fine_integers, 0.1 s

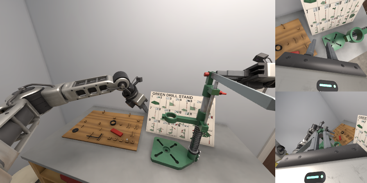R 565 -115 450, -6 100 0, 87 5 -49, 15. L 534 171 257, 52 -28 -81, -47 -89 0, 34. Base. Head 22 20. Camera 126 36 510, 87 36 -34, 38 -92 0
56506,-11474,45032,-13793,-8535,-7786,1462,53448,17134,25704,27696,-6814,8978,3425,0,0,0,3912,3513

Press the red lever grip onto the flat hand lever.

56553,-11476,45015,-13799,-8533,-7787,509,53486,18913,24046,28163,-8529,8470,4193,0,3,4,3909,3513
